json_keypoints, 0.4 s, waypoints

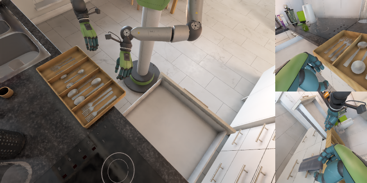R 513 -246 175, 28 -6 -96, 54 84 10, 32, tips 15 24 124, 22 70 126, 4 71 125, -12 71 121, -28 72 110. L 646 -22 170, 32 -30 -90, -78 -63 -7, 32, tips 15 -23 124, 21 -70 126, 4 -70 125, -13 -70 122, -28 -73 109. Camera 1019 185 801, -44 -9 -90, -32 95 6
{"right": {"points": [479.2, -238.8, 289.7, 499.0, -268.1, 172.2, 526.9, -224.7, 177.5], "thumb": [14.9, 23.7, 124.4], "index": [21.5, 70.4, 125.5], "middle": [4.3, 70.7, 125.2], "ring": [-12.3, 70.7, 121.3], "little": [-27.9, 72.2, 109.6]}, "left": {"points": [607.0, 13.9, 277.9, 625.5, -38.5, 168.4, 666.0, -5.9, 172.1], "thumb": [15.3, -23.0, 124.3], "index": [20.7, -69.9, 125.7], "middle": [4.3, -70.4, 125.2], "ring": [-12.8, -70.4, 121.8], "little": [-27.7, -72.9, 109.3]}}

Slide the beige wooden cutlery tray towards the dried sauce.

{"right": {"points": [490.0, -243.6, 267.5, 509.4, -272.8, 149.8, 537.5, -229.1, 155.2], "thumb": [15.0, 23.9, 124.5], "middle": [4.3, 71.5, 124.9], "ring": [-12.3, 70.6, 121.3], "little": [-27.9, 72.4, 109.6]}, "left": {"points": [617.7, 7.8, 264.6, 636.1, -44.7, 155.1, 676.8, -11.9, 158.7], "thumb": [15.3, -23.1, 124.3], "middle": [4.2, -70.5, 125.1], "ring": [-12.8, -70.2, 121.9], "little": [-27.7, -73.1, 109.3]}}
